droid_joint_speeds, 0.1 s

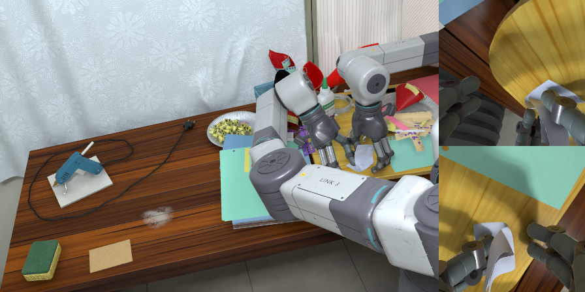R joints 47 58 -51 124 -113 96 75, 382 -204 49, -8 3 -100, -94 34 8, 32, tips 0 -25 145, 12 24 147, -12 24 147. L joints 80 -9 -88 49 -81 101 -22, 418 -151 51, -59 5 -81, 10 -99 -13, 63, tips 0 39 145, 12 -41 147, -12 -41 147. Torso joints 178. Camera 24 723 917, 53 -58 -62, -80 -58 -14

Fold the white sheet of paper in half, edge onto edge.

[0.00, 0.01, 0.00, 0.00, 0.00, 0.00, 0.00, 0.72, 0.000, 0.000, 0.000, 0.000, 0.000, 0.000, 0.000, 0.000, 0.000, 0.00, -0.01, 0.00, -0.01, 0.00, 0.00, 0.00, 0.42, 0.000, 0.028, 0.003, 0.000, 0.000, 0.000, 0.000, 0.000, 0.000, -0.001]
